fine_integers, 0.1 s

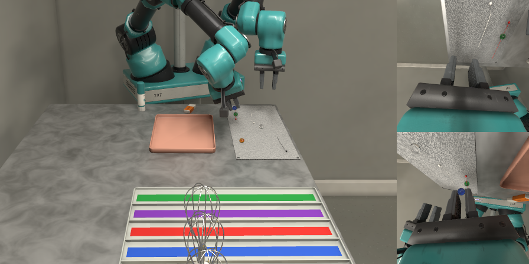R 683 -86 64, -35 50 -79, -40 -84 -36, 13. L 654 51 100, -1 0 -100, -48 -87 0, 28. Camera 1882 -697 559, -84 35 -41, 38 93 1
68254,-8643,6359,-25637,4318,6260,1267,65368,5074,9965,-30398,7864,145,2781

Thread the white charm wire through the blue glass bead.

67710,-9325,7102,-24819,2510,5817,41,66423,1471,6865,-30387,7885,21,2781
